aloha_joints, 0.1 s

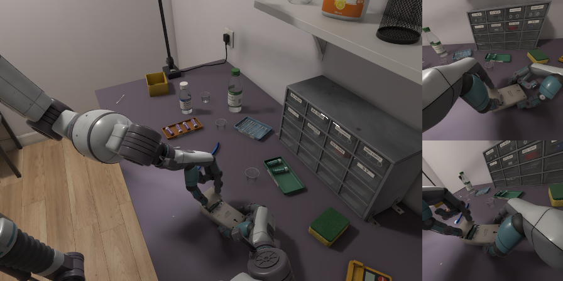R joints 27 29 -28 84 90 -58 -10, 591 -73 16, -39 68 -62, 87 50 0, 38, tips 23 18 153, 23 95 155, 9 56 78. L joints 23 24 -47 119 -9 -81 91, 548 0 67, 20 -36 -91, -87 -50 1, 18, tips 21 -31 153, 23 -84 155, 9 -55 81. Torso joints 547. Camera 412 -498 703, 21 73 -65, 95 -31 -3
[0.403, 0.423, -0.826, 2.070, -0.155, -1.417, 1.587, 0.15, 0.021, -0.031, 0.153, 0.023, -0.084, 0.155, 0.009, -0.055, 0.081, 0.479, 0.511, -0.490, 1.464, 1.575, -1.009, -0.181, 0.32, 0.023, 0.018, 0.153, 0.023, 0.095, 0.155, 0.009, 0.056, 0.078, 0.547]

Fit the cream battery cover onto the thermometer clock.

[0.423, 0.395, -0.839, 2.031, -0.162, -1.438, 1.570, 0.03, 0.022, -0.036, 0.152, 0.023, -0.079, 0.154, 0.009, -0.055, 0.081, 0.480, 0.511, -0.493, 1.462, 1.571, -1.009, -0.178, 0.19, 0.025, 0.053, 0.145, 0.026, 0.063, 0.147, 0.009, 0.056, 0.078, 0.547]
